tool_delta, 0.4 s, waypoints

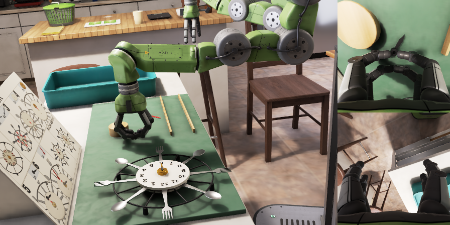R 83 378 1884, 0 100 0, -23 0 -97, 126, tips 18 -74 147, 18 74 147, -18 74 147, -18 -74 147. L -147 520 1124, 0 100 0, 100 0 -2, 10, tips 18 13 131, 18 -13 131, -18 -6 130, -18 6 130. Base. Camera 1362, -3 37 93, 100 8 0

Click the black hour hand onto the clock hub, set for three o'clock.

R500500500500500500500i500500500m500500500r500500500 L466515430500500468490t500493496i500509495m500510494r500490494 B500500500
